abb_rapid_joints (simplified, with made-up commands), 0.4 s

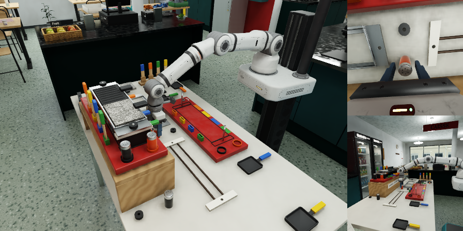R joints -11 76 42 0 62 4, 789 147 42, 0 1 -100, -13 99 1, 53. Torso joints 611. Base. Camera 1043 993 719, -31 -77 -56, -93 38 0
MoveAbsJ [-11.3,75.7,42.0,0.3,62.2,3.6], v10, fine, tool0;
g_MoveTo 53.1;
Set_torso [611.1];
Set_base [0.0,0.0,0.0];

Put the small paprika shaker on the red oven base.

g_MoveTo 13.1;
